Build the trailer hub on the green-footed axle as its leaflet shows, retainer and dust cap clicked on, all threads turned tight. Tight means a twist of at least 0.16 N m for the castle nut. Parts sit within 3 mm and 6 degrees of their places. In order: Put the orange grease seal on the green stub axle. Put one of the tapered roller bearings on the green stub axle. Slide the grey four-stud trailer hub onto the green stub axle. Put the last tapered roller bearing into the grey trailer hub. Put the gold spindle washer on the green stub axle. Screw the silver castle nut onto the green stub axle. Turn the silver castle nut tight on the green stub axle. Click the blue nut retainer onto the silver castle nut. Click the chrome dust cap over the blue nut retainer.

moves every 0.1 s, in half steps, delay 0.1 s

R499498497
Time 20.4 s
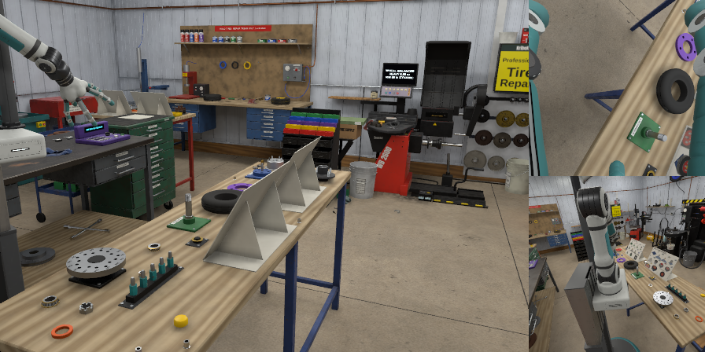C515 R330549684524573564585515450158t500410647i585472647m553573647r447573647l415472647e247449590

R503502493498500499500
R508506486496502498500
R520516472492506499500
R532526455487508499500
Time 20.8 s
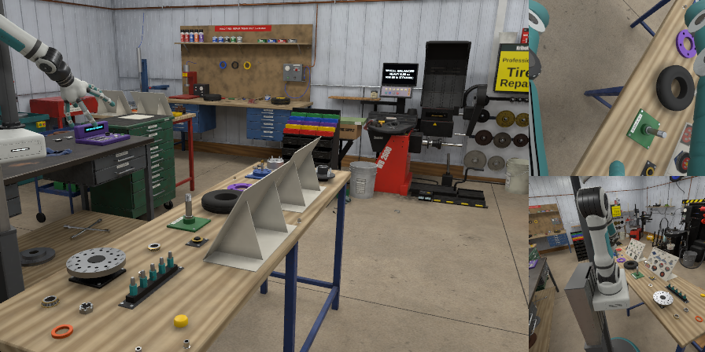C515 R332551681526575561584513448158t500410647i585472647m553573647r447573647l415472647e247449591

R541534441483510499500
R547538428478512500500
R548540420477514499500
R548540416477514497500
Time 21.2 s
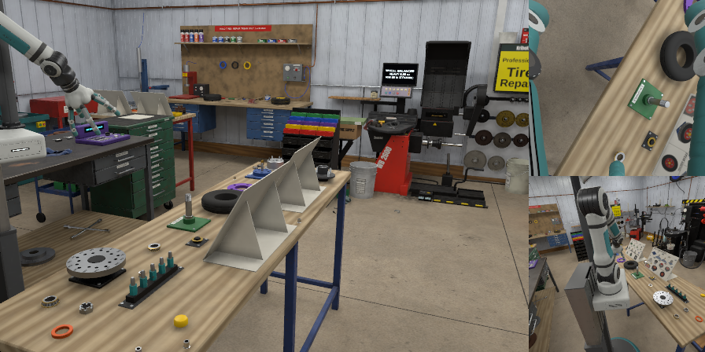C515 R342559667530583547580505440158t500410647i585472647m553573647r447573647l415472647e251448595

R544538414477514497500
R541536411477514499500
R539534410478512500500
R536532407478512500500
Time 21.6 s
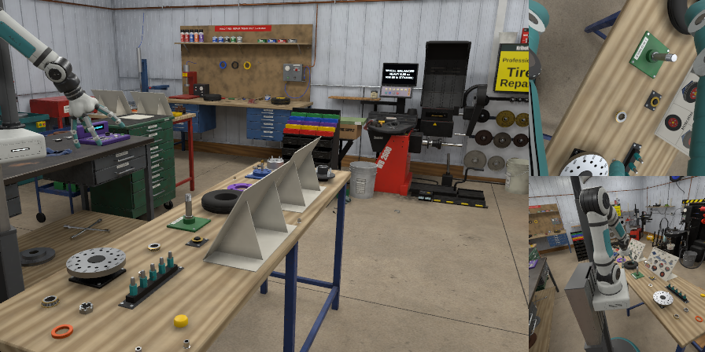C515 R351567648534589530574494433158t500410647i585472647m553573647r447573647l415472647e256448598

R532530407478512500500
R528528410479512498500
R522524420481510499500
R516518435485508500500
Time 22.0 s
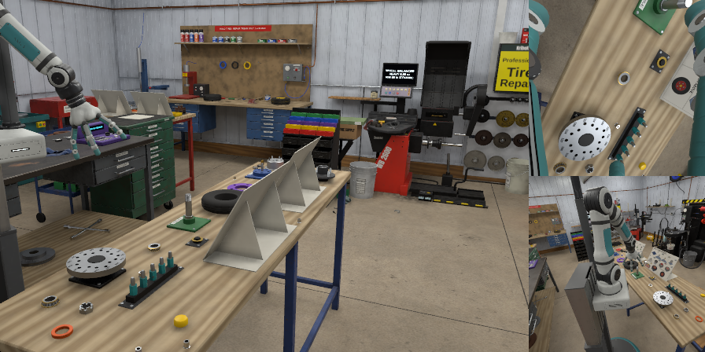C515 R358574629536592515568484429158t500410647i585472647m553573647r447573647l415472647e262448600

R509512452489506500500
R505508467494504500500
R501504483496502498500
hold
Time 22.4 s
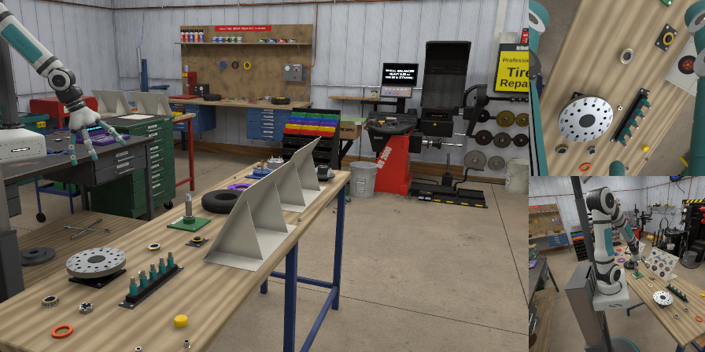C515 R360576621537593509566481428158t500410647i585472647m553573647r447573647l415472647e264448601

R499498497
hold
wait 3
R497498497
R495498496
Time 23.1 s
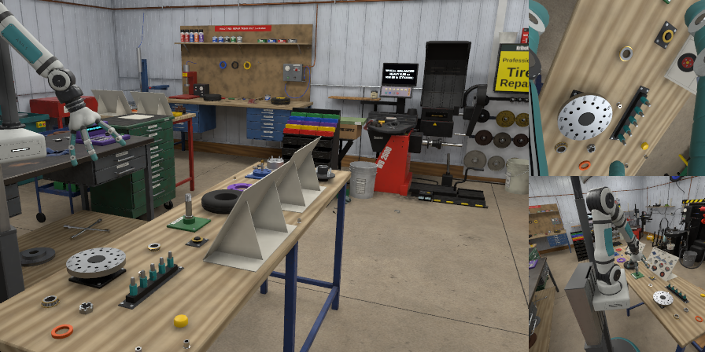C515 R360576621537593508566480428158t500410647i585472647m553573647r447573647l415472647e264448601

hold
hold
hold
R502504490498500499500t500504500i496501500m498497500r502497500l504501500
R505510478t500507500i493502500m496494500r504494500l507502500
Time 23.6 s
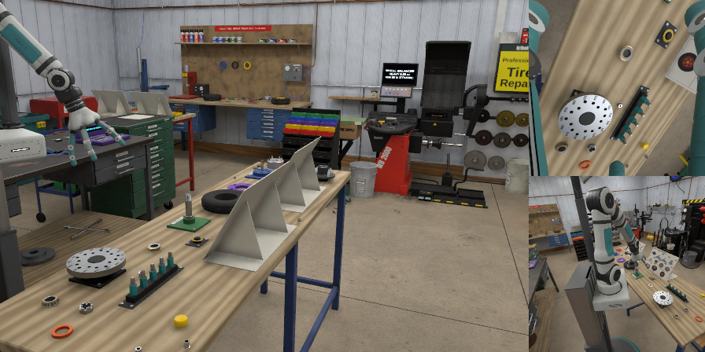C515 R360576620537593508566480428158t500411647i584472647m552572647r448572647l416472647e264448601

R509520456495502496500t500510500i491503500m494492500r506492500l509503500
R513530436494502493500t500510500i491503500m494492500r506492500l509503500
R519540423493502491500t500509500i490503500m494492500r506492500l510503500
R521546413491502490500t500506500i490504500m494491500r506491500l510504500
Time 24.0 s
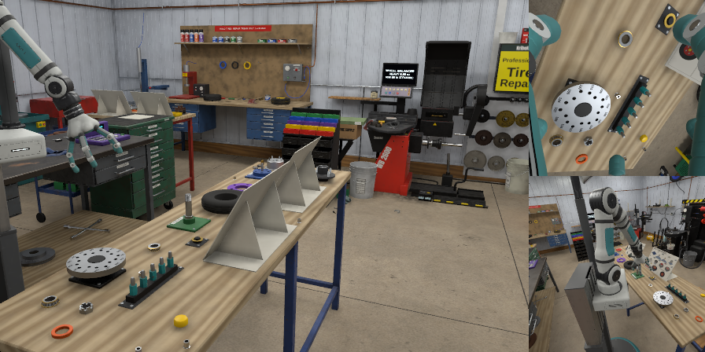C515 R363583608541591504564474428137t500424647i573476647m545562647r455562647l427476647e271449600

R523546408489502491500t500505500i490504500m494491500r506491500l510504500
R523546408488504493500t500505500i490504500m494491500r506491500l510503500
R520542415490504494500t500506500i490503500m493491500r507491500l510503500
R514536424490502494500t500507500i489503500m493491500r507491500l511503500
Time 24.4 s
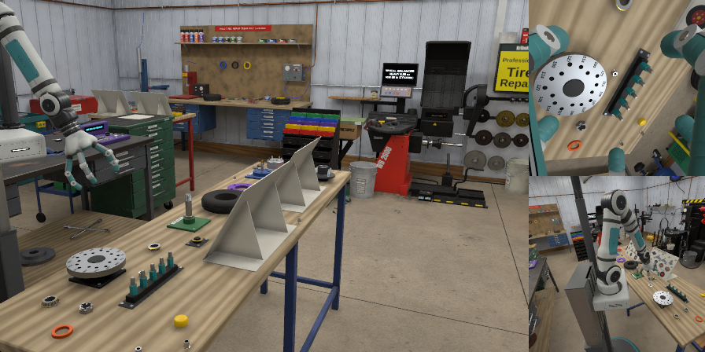C515 R369593590546589496561465429115t500431647i561481647m538551647r462551647l439480647e284452597

R512534423492502494500t500508500i489503500m493491500r507491500l511503500
R512538414490502494500t500509500i489503500m493491500r507491500l511504500
R510544407489502495500t500509500i489504500m493491500r507491500l511504500
R507546404487504499500t500509500i489504500m493491500r507491500l511504500
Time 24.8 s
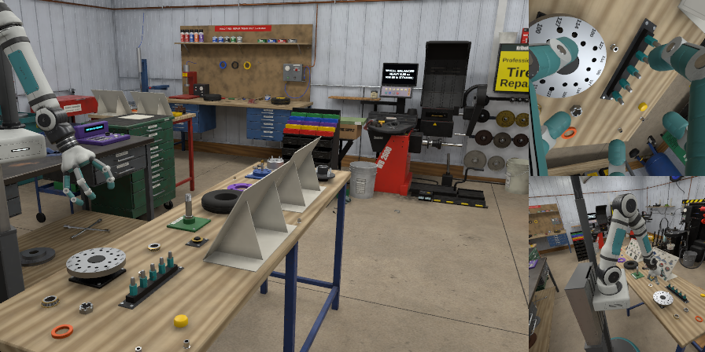C515 R372603569549586488559457431087t500442647i546485647m528539647r472539647l454485647e296457590

R505546405487504499500t500509500i494502500m497495500r503495500l506502500
R500546405488504502500t500509500i495502500m497495500r503495500l506502500
R496546405488504502500t500510500i496501500m497496500r503496500l504501500
R493544406490504504500
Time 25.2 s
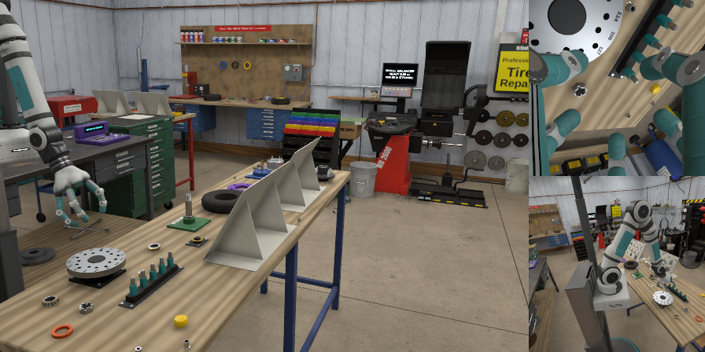C515 R373612551547586481558453433072t500452647i541487647m525534647r475534647l460487647e306464579

R493546406492502510500t500504499i493502498m496495498r504495498l507502498
R495546407495502513500i499500500m500499500r500499500l501500500
R497544417498502514500t500504500
R498530441502502512500t500503499i497501499m499498499r501498499l502501499
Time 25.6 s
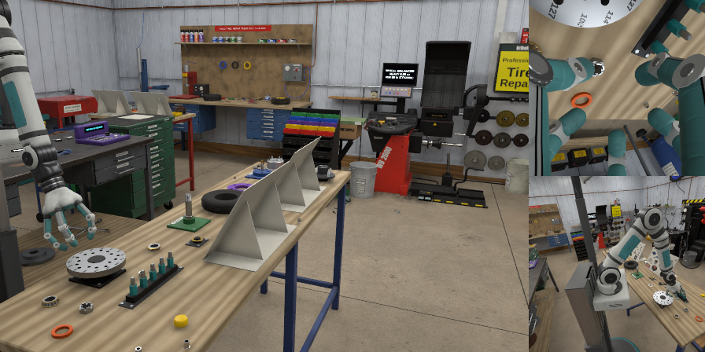C515 R372623531539589477561456434064t500457646i537488647m523531647r477531647l463488647e312473567

R498518462503502510500t500499500i501500500m500501500r500501500l499500500
R498512473501502507500t500501500
R498514473501502507500
R500514470503500508500m501501500r499501500
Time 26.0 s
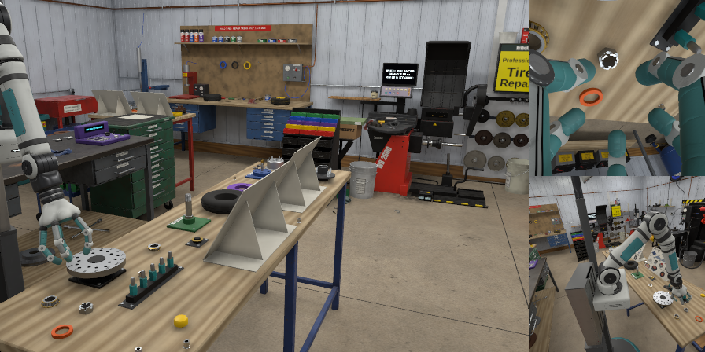C515 R372627524533592478563461433063t500459646i538488646m523532646r477532646l463488646e314478563

R500514468503500510500
R502526453509500515500
R506542429514500523500
R509552415519500527500
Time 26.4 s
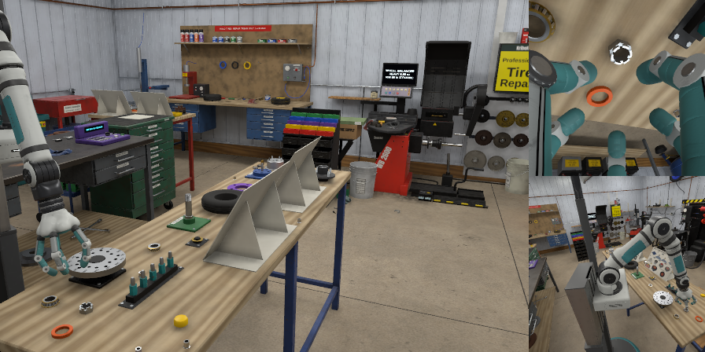C515 R373633514522596484567473430064t500460646i538488647m523532646r477532646l462488647e317486555

R508552412518500529500
R506544427516500524500
R504534443512500518500
R502522460510500513500
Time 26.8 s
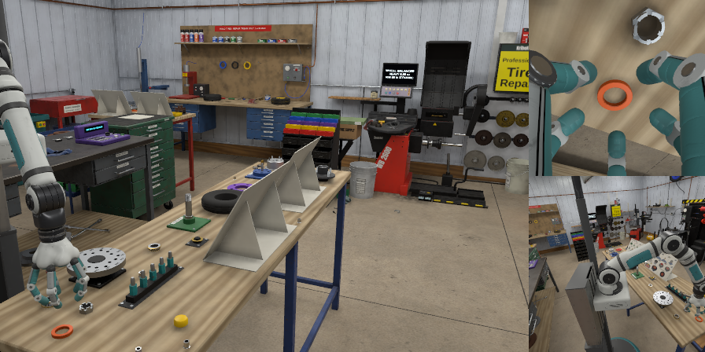C515 R375644498504600497570495429064t500460646i538488647m523532646r477532646l462488647e321505545

R500512474506500507500
R499506487503500503500
hold
hold
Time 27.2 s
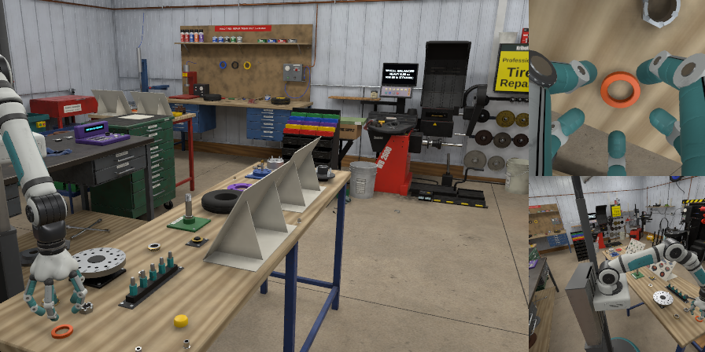C515 R375646495500600501570501429064t500460646i538488647m523532646r477532646l462488647e322510542

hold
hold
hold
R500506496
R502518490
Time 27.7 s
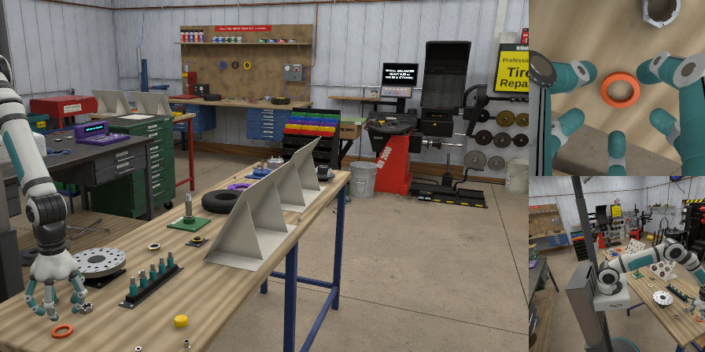C515 R375647494500600500570500429064t500460646i538488647m523532646r477532646l462488647e322511542

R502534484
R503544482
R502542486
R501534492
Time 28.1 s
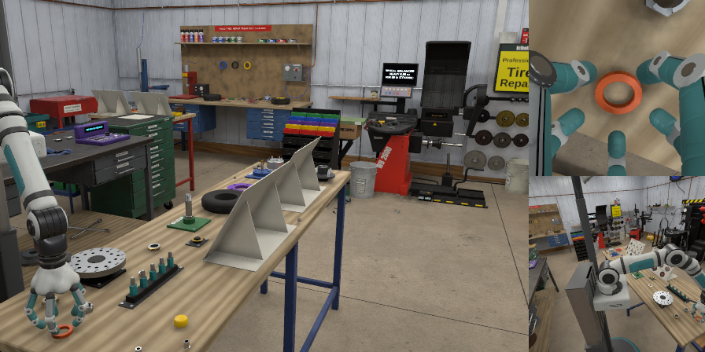C515 R376656491500600501570501428064t500460646i538488647m523532646r477532646l462488647e323521540

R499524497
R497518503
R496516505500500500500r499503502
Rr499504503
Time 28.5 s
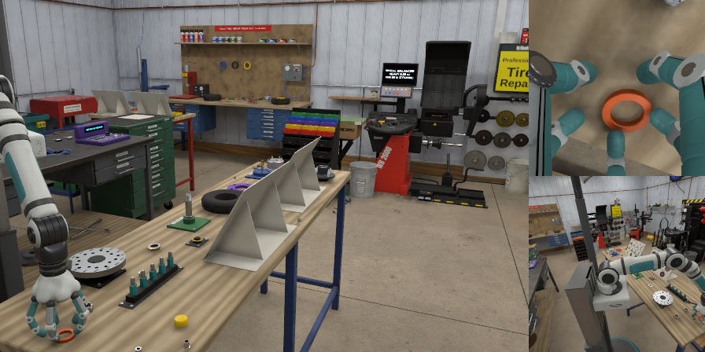C515 R377657490501600498570498428062t500460646i538488647m524532646r478529644l462488647e323523540

Rr498505504
Rr498506504
Rm500501501r498507505
R493504506r497508505
R493494506r497509505
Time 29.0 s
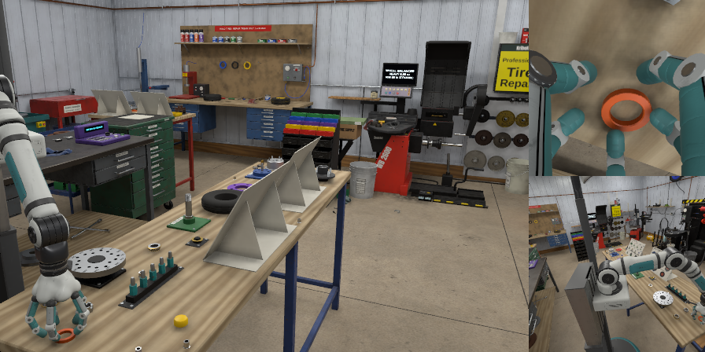C515 R377657490501600498570498428062t500460646i538488647m524533647r478529645l462488647e323522540

R497480503r497509504
R501470498r497508503
R506474490m500499499r500501500
R511488483r501496498
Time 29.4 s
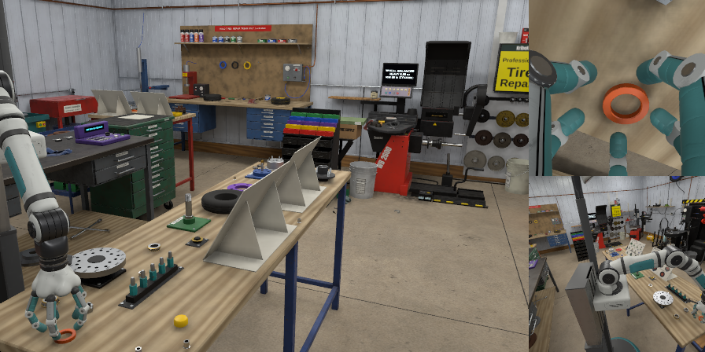C515 R378653489500600500570500428067t500460646i538488647m524532647r475537649l462488647e323520540

R511506483
R507516488r501496498
R502522494
R498522499
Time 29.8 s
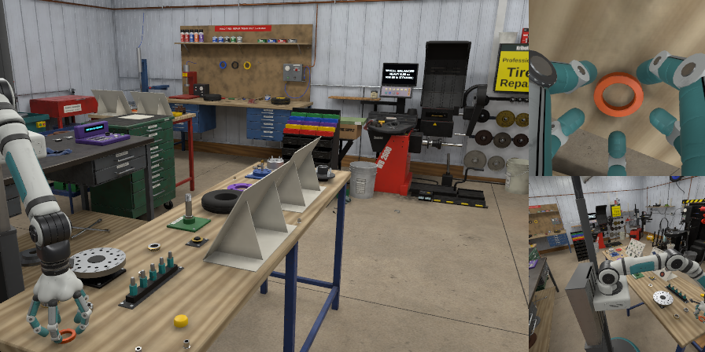C515 R380656486500600500570500428064t500460646i538488647m524532646r476533647l462488647e323526539

R497520501
R498512499
R497506501
hold
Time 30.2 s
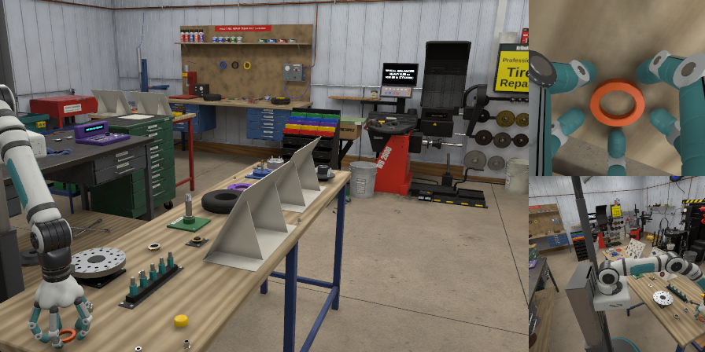C515 R380659486500600500570500428064t500460646i538488646m524532646r476532646l462488646e323529539

hold
Rt500503500i497501500m498498500r502497500l503501500
Rt500504500i496501500m497497500r503496500l504501500
Rt500504500
Rt500504500i496501500m497497500r503496500l504501500
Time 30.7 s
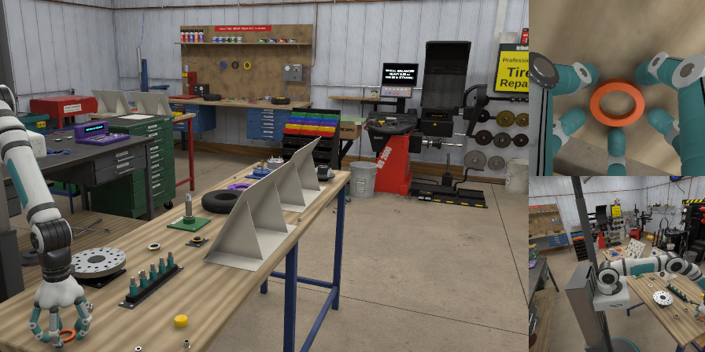C515 R380659486500600500570500428057t500463646i535488646m521530646r478529646l465488646e323529539

Rt500504500i496501500m498497500r503496500l504502500
Rt500504500i496501500m498497500l504502500
Rt500504500i496501500m498497500r503496500l504501500
Rt500504500i496501500m498497500l504501500
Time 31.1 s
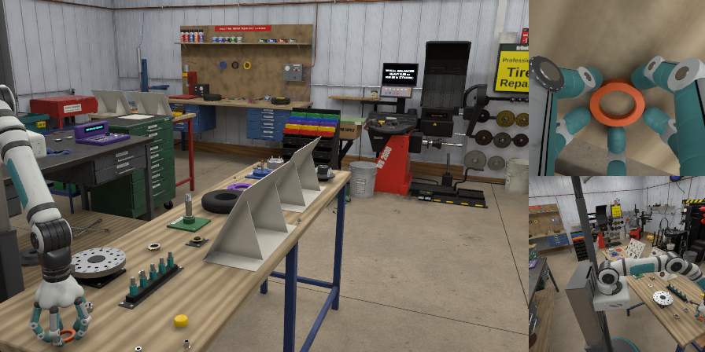C515 R380659486500600500570500428048t500468646i531489646m519527646r481526646l469490646e323529539

Rt500504500i496502500m498497500r503496500l504501500
Rt500499500i496502500m498496500r500501500l504501500
Rt500499500i501500500m501500500l504501500
Rt500503499i496501499m498497499r503496499l503501499
Rt500508498i492503497m495493497r506492497l508503497
Rt500509497i489504496m493491496r507490496l510504496
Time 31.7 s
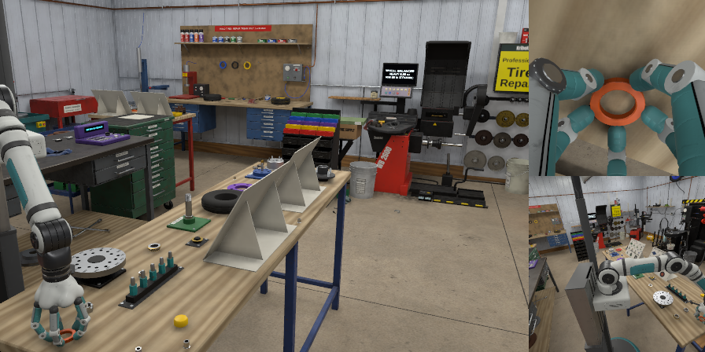C515 R380659486500600500570500428045t500470646i529490646m518525647r482524647l472491646e323529539

R495498502
R495488502
R494468504499502497500m494491496l509503496
R491444507496504494500
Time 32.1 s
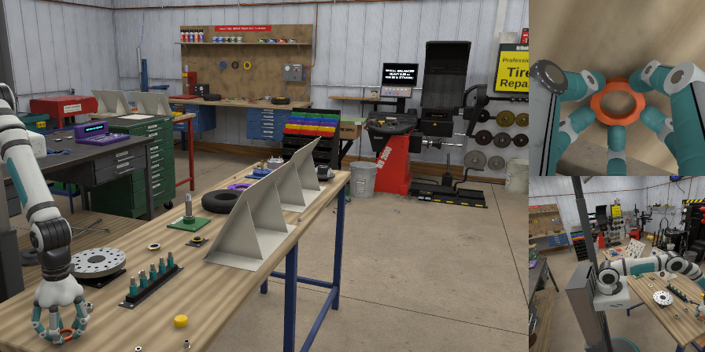C515 R380656487501600500569499428044t500470646i529491646m518525646r482524646l473491646e323525539

R485434515493506491500
R477440523488508487500
R473444534484510481500
R471442544481512477500
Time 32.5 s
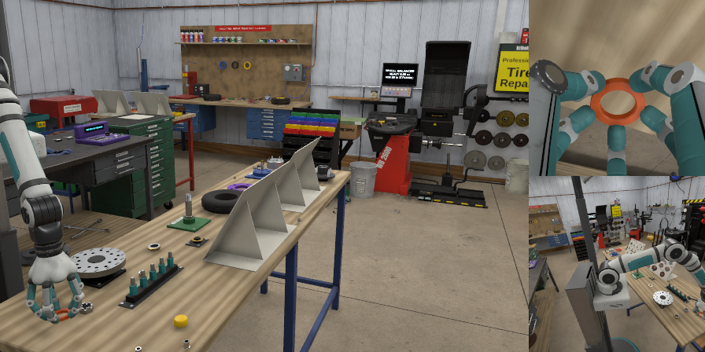C515 R376643491511599490564486425044t500470646i529491646m518525646r483524646l473491646e320504543

R467438554480510475500
R465438559483510473500
R466444555486510477500
R467456543488508482500r507492495
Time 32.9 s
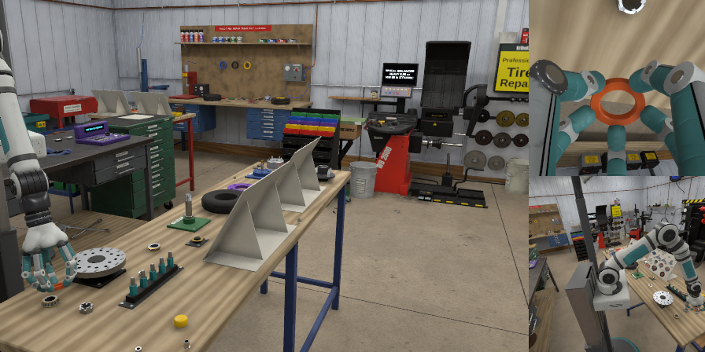C515 R370630503528593476553464424044t500470646i529491646m518524646r483524646l473491646e313484552

R474468532493504486500
R483478521496504490500
R491486511
R496494505499500497500
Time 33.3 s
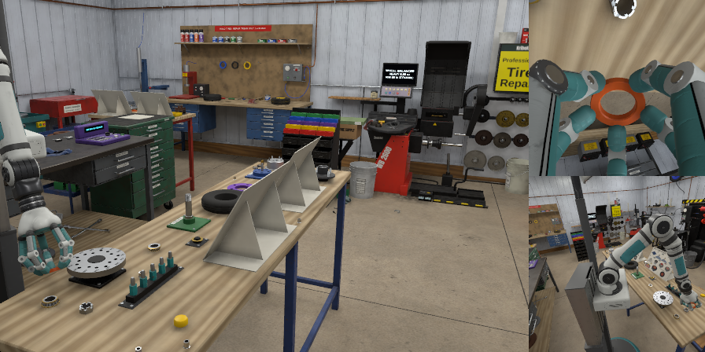C515 R367625508534589471548456424043t500470646i529491646m518524646r483524646l473491646e310478556

hold
hold
R496498498
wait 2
B500502501
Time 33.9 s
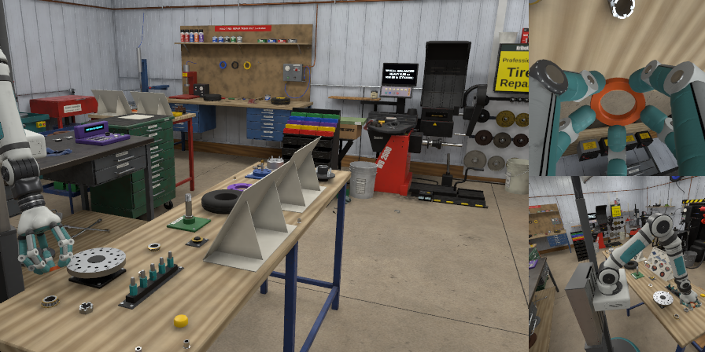C515 R367625508535589471548456424043t500470646i529491646m518524646r483524646l473491646e310478556

B500507504
B500516507
B501525511
B501533515
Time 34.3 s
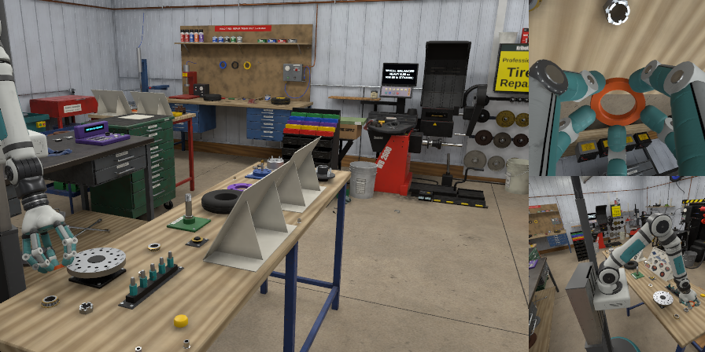C515 R371625512535589471549456425043t500470646i529491646m518524646r483524646l473491646e315478562

B501539519
Ri489503495m493491495r507492496l509502496 B500546522
B500551525
B500556527
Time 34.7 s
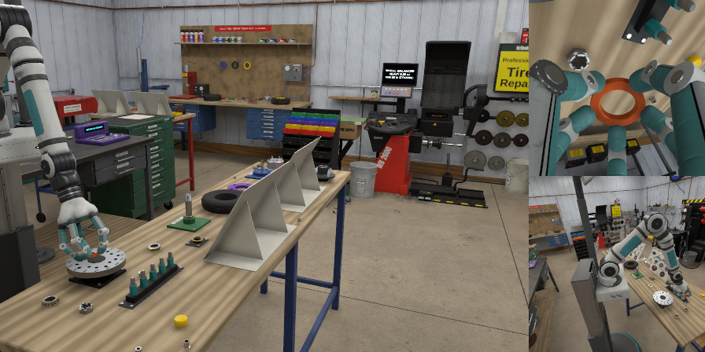C515 R392625537537589474554456428043t500470646i529490646m518524646r483524646l473491646e331478580

B501560529
B501563530
B500564530
B500564531
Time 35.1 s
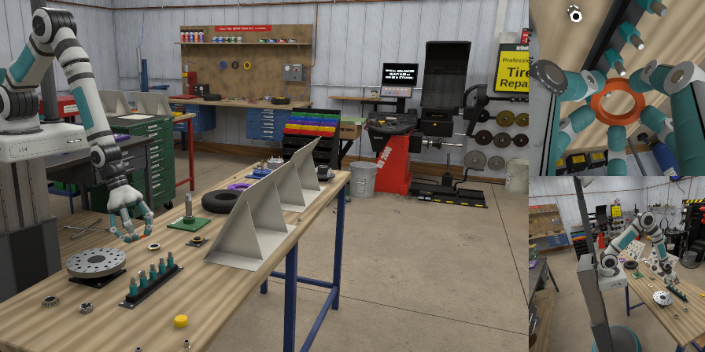C515 R413625566539589477560456433043t500470646i529490646m518524646r483524646l473491646e352478608

B500564531
B500562530
B500559528
B501555526
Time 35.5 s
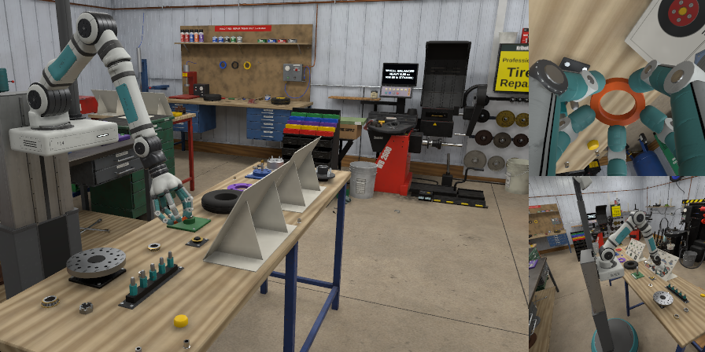C515 R435625602541589480566456439043t500470646i529490646m518524646r483524646l473491646e369478638

B501551524
B501545522
B500538519
B500531515
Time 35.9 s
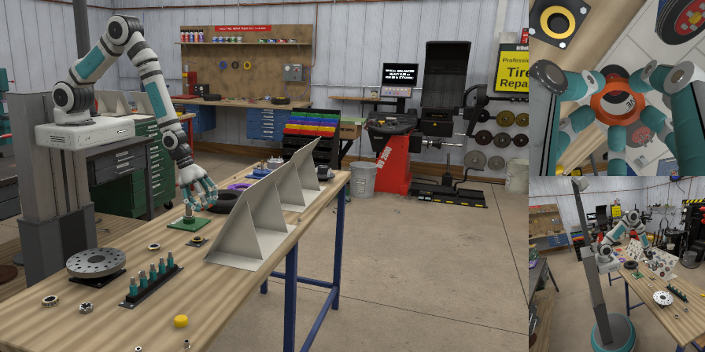C515 R450625631542589483570456443043t500470646i529490646m518524646r483524646l473491646e381478660

B500523511
B501515507
B501507503
hold
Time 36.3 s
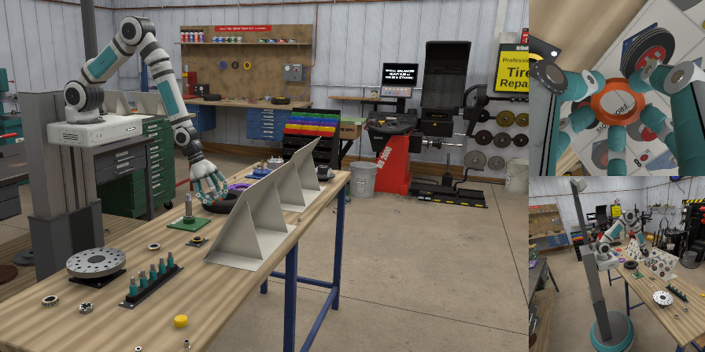C515 R455625643543589484571456446043t500470646i529490646m518524646r483524646l473491646e385478668

hold
hold
hold
hold
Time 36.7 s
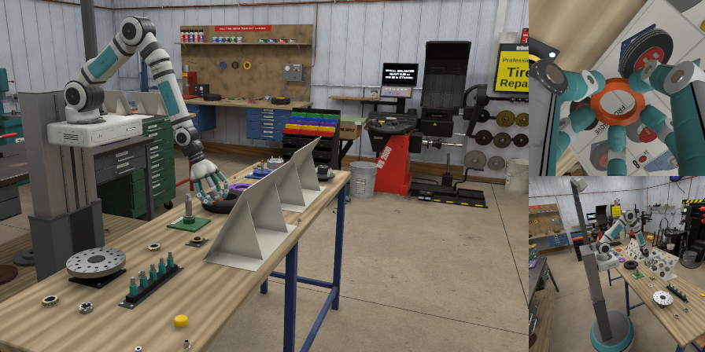C515 R455625643543589485572456446043t500470646i529490646m518524646r483524646l473491646e385478668

hold
Rm493492496r507493497
hold
hold
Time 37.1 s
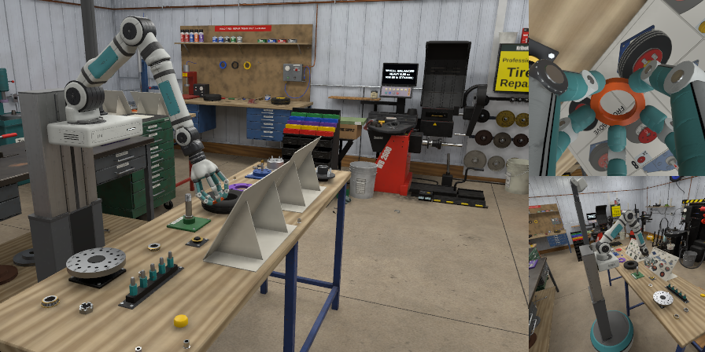C515 R455625643543589484572456446043t500470646i529491646m518524646r483524646l473491646e385478668

R490492504504502502500
R481484514504504506500
R465472527508508512500
R450464542512510518500
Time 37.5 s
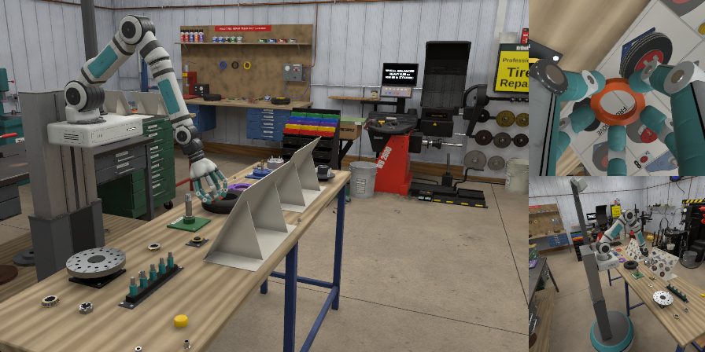C515 R453623645540591486572460443043t500470646i529491646m518524646r483524646l473491646e382475670

R439460555515510526500
R430464564516510530500
R428474564515510532500
R430486555513508531500
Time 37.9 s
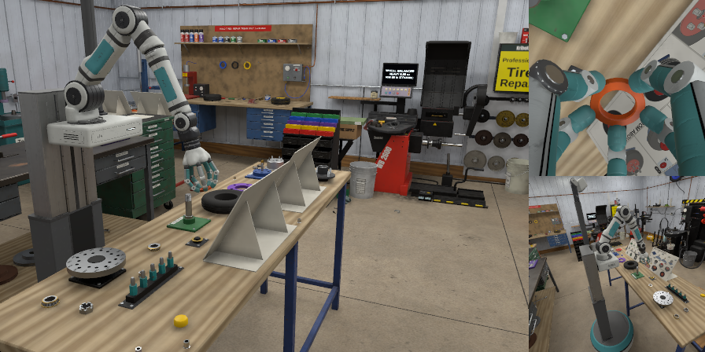C515 R439616658521598494572480434043t500470646i529491646m518524646r483524646l473491646e374466677

R437500543511508526500
R450510533507508520500
R464512520505506515500t500508497i490503496r507492496l508503497
R476508512503504510500
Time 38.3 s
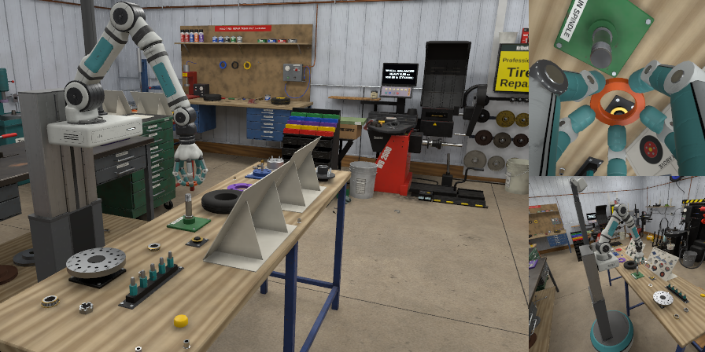C515 R426616667503600499570497429043t500470646i529491646m518524646r483524646l473491646e374466679

hold
hold
R496498498
hold
hold
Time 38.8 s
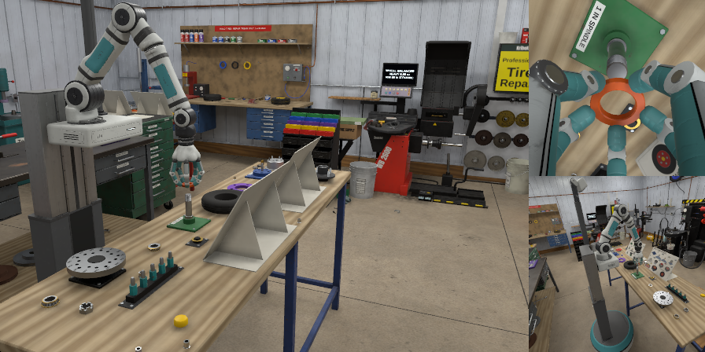C515 R424617668500600500569500428043t500470646i529491646m518524646r483524646l473491646e374466679

hold
R497510503
R497526507
R495546511
R495560511
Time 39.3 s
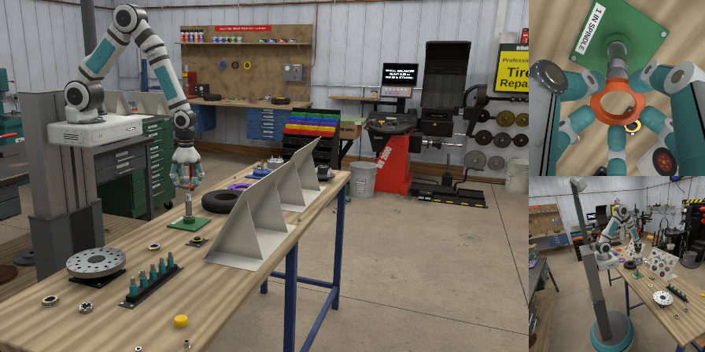C515 R424623669500600500569500428043t500470646i529491646m518524646r483524646l473491646e379469679

R495570507
R496572500
R496572498
R496566498
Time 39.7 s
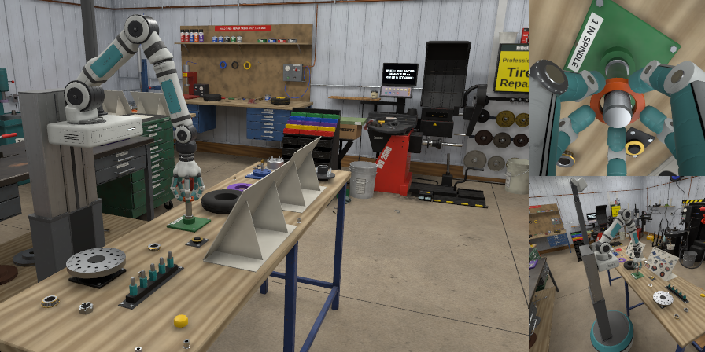C515 R424637670500600500569500428043t500470646i529491646m518524646r483524646l473491646e389480677

R498552499
R498536499
R496526498
R496520498
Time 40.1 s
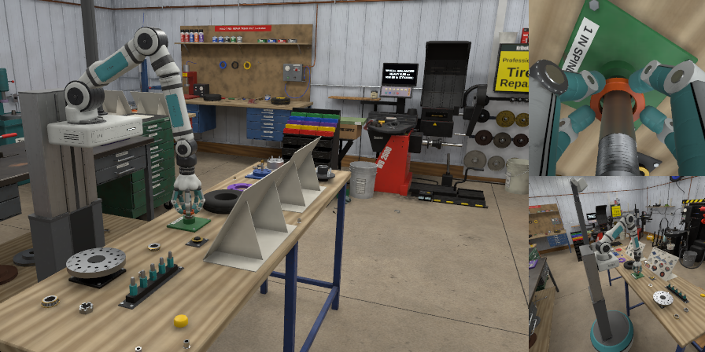C515 R424648670500600500569500428043t500470646i529491646m518524646r483524646l473491646e395488676

R498516499
R498514499
hold
hold
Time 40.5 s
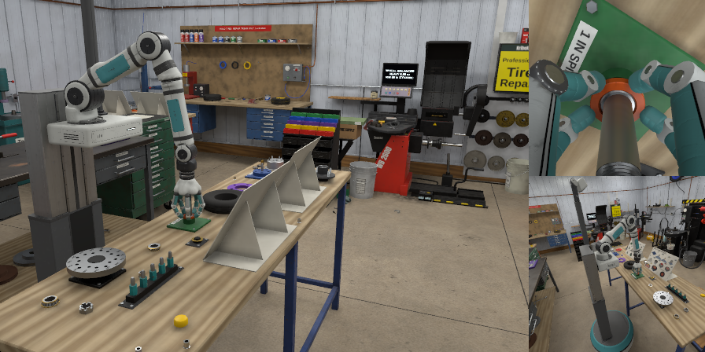C515 R424651670500600500569500428043t500470646i529491646m518524646r483524646l473491646e396491676

hold
Rt500506498i492502498m496494498r506494497l506502498
R498498499502502501500t500502499i497501499m499498499r502498499l502501499
Rt500499500i501500500m500501500r500501500l499500500
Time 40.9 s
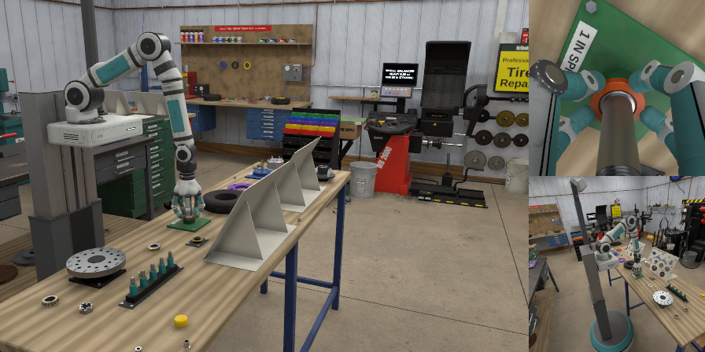C515 R424651670500600500569500428044t500470646i529490646m518525646r483524646l472491646e396491676

R496496498500498500500
R496486498t500499500m500501500r499501500l499500500
R496472498t500499500i501500500l499500500
R498448499t500497500i503499500m502502500r498502500l497499500
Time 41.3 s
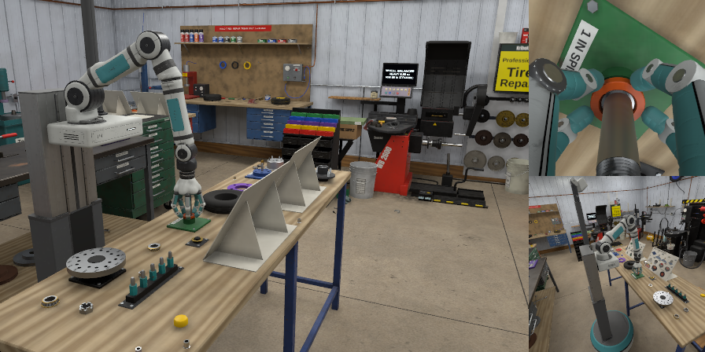C515 R424648670500600500570500428047t500468647i530490646m518526646r482525647l471491646e395488676

R498426499t500494500i506498500m504505500r496506500l493498500
R496408498t500494500i506498500r496506500l493498500
R496400498
R494406493499500497500t500498500l497499500
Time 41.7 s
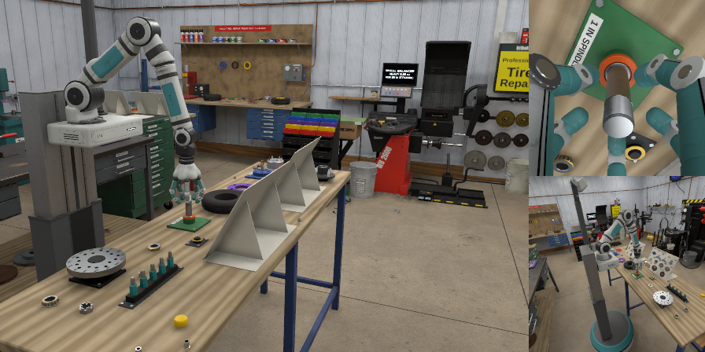C515 R424627670501600500570500428060t500462647i537488646m522531646r477531647l464489646e383474678

R492422484498500495500m501501500
R483446467497502490500
R474466448496502483500
R465480427491502475500
